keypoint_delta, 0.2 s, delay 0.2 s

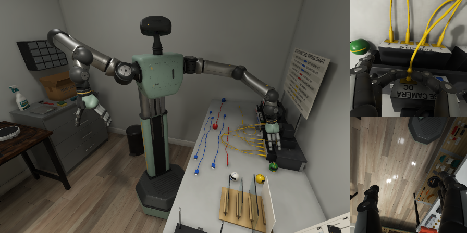R -408 398 709, 0 100 0, 100 0 9, 126, tips 0 -75 145, 23 74 147, 0 74 147, -23 74 147. L 623 664 888, 24 97 -9, 31 2 95, 4, tips 0 13 129, 23 -78 145, 0 -8 132, -23 -78 145. Base. Camera 764, -1 46 89, 100 2 0

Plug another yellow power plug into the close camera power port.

R502500500499499499499500499m500500500r500500500 L503500499500500495503500504t500483487i500500500m500528477r500499499 B500500500
